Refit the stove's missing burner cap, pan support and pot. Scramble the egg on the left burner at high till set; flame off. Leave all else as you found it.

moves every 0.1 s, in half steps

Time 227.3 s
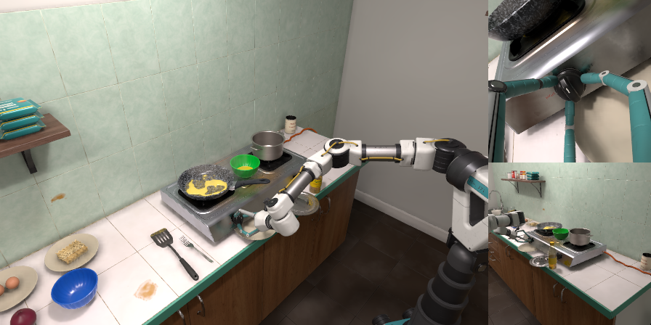C532 R489744515440550562563578498041t500473699i525512699m478512699e590669528

Ri507507500m490505501
Rt500498500i503502500m497502500
hold
Ri499499500
R506494496
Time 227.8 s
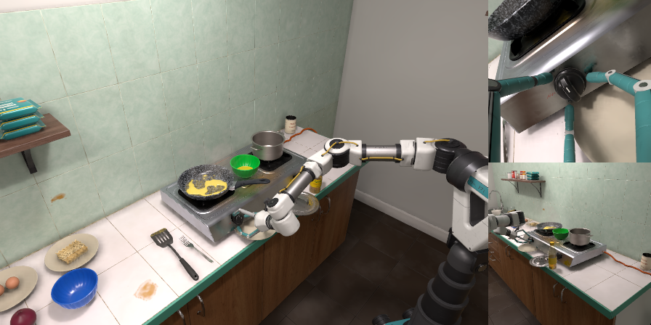C532 R489744515440550562563578498057t500465699i530518700m470517699e590669529

R511492491
R519484483
R526476474
R539462460
R547452451t500497500i503502500m497502500e496474498
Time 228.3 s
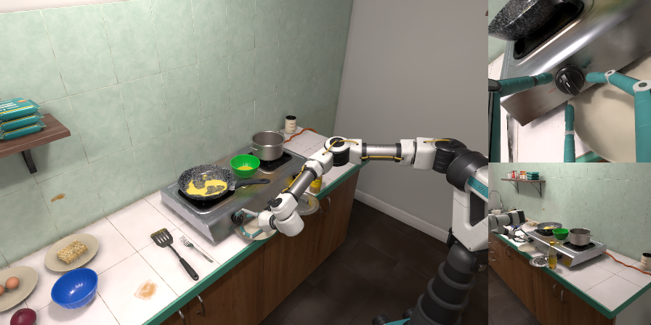C532 R493741511439550562563578498057t500465699i530517700m470517699e590667529

R554436445t500491500i508504500m492505500e493462491
R554422443t500486500i512507500m488507500e491442485
R554408445t500484500i514508500m486508500e493432486
R552400447t500484500i515508500m486508500e495418482
R545402455t500489500i511506500m489506500e499426486
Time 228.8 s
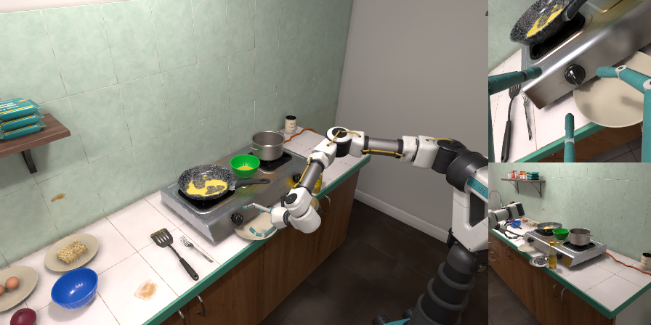C532 R503726500439550562562578499092t500447699i545526700m455526699e588654528

R539412460t500494500e499430482
R530432470e501440482
R521452479e501458486
R513472489
hold
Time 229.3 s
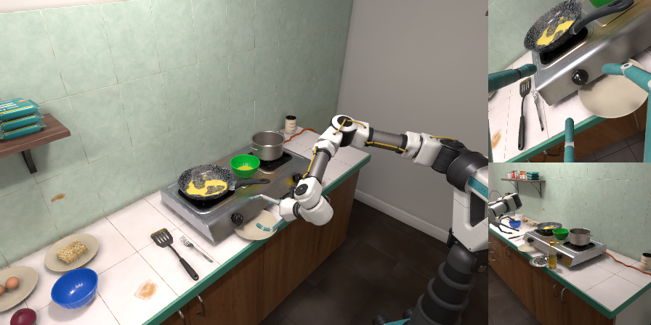C532 R510710493439550562563578498110t500439699i553530700m447530699e589642524

hold
R502496498
hold
hold
hold
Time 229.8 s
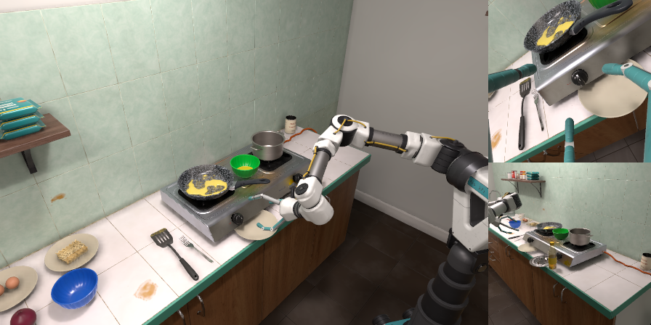C532 R510710493440550562563578498110t500439699i553530700m447530699e589641524

hold
R502498500
hold
hold
hold
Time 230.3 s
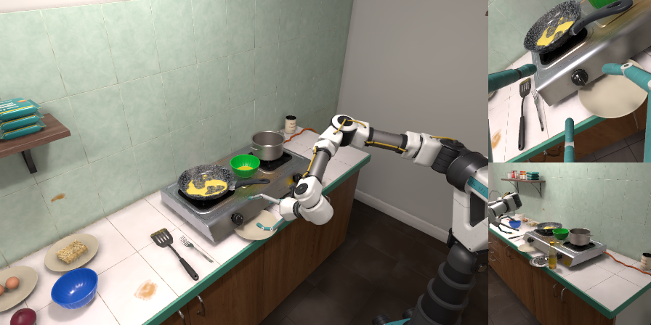C532 R510710493440550562563578498110t500439699i553530700m447530699e589642524

hold
hold
hold
hold
hold
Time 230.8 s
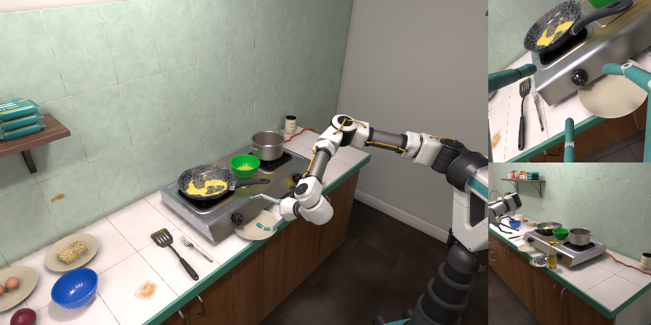C532 R510710493440550562563578498110t500439699i553530700m447530699e589642524

hold
hold
hold
hold
hold
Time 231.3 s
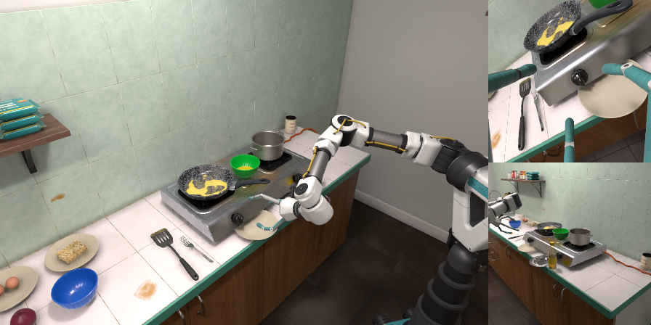C532 R510710493440550562563578498110t500439699i553530700m447530699e589642524

hold
hold
hold
hold
hold
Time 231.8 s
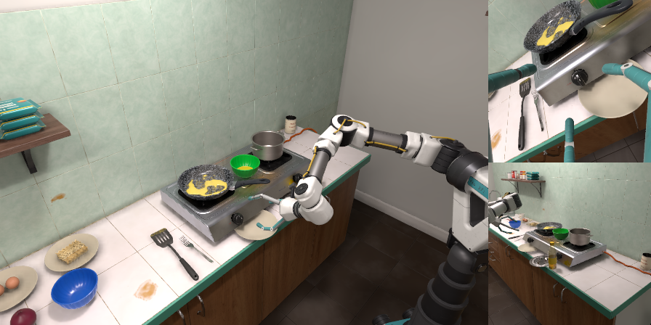C532 R510710493440550562563578498110t500439699i553530700m447530699e589642524

done
